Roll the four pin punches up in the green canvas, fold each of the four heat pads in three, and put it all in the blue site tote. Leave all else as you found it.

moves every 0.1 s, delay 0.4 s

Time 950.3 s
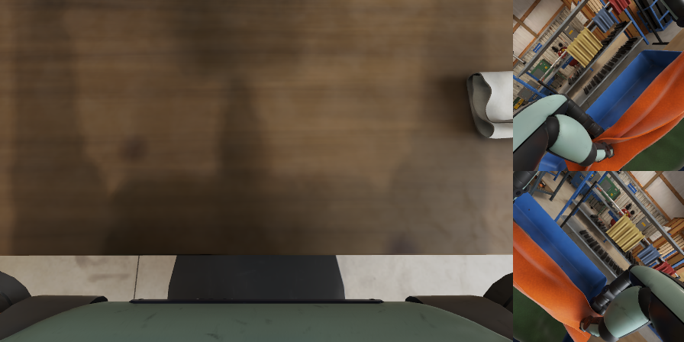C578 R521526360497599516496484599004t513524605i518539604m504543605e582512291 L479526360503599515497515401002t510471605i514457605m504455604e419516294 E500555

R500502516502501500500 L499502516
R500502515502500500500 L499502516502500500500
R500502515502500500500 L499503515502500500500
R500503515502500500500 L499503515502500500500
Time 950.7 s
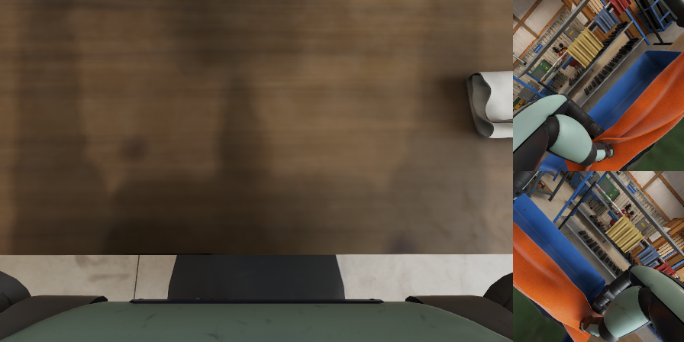C578 R521526365497599516497484599004t513524605i518539604m504543605e580512292 L479526365503599516497516401002t510471605i514457605m504455604e421516295 E500555

R500504515502500500500 L500503515502500500500
R500504515502500500500 L500504514502500500500
R500504514502500500500 L499505514502500500500
R499504514502500500500 L499504514502500500500
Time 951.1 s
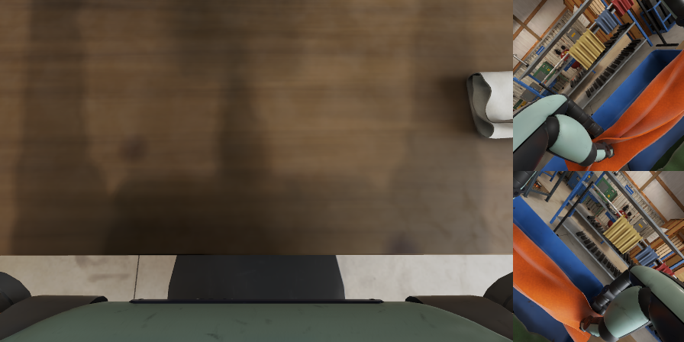C578 R521528373497598518497482598004t513524605i518539604m504543605e575514294 L479528373503598518497518402002t510471605i514457605m504455604e425518296 E500555

R500505514502500500500 L500505514502499500500
R500506514502500500500 L500506514503499500500
R501508514503500500500 L500508514
R500509513 L500509513502500500500
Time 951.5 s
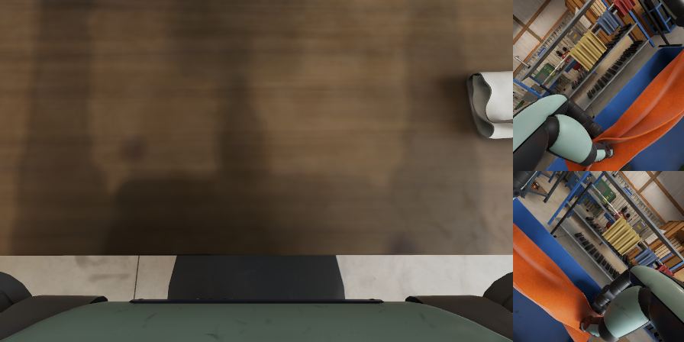C578 R521530380497598520497480598004t513524605i518539604m504543605e571516295 L479530380503598520497520402002t510471605i514457605m504455604e429519297 E500555

R500510512 L500509512
R500510511502500500500 L499510511502500500500
R500511509 L500511508
R501512507 L500512506
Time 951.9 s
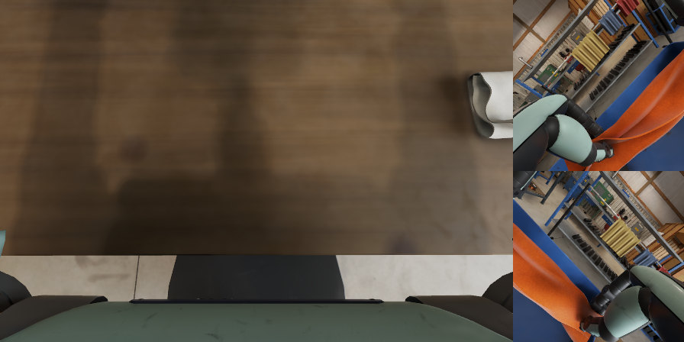C578 R521534387497597523497477597004t513524605i518539604m504543605e566518296 L479534387502597522498522403002t510471605i514457605m504455604e434521298 E500555

R500514505 L500514505
R500515503 L499515504
R500516500 L499516501
R500516496499500500500 L500515497499500500500
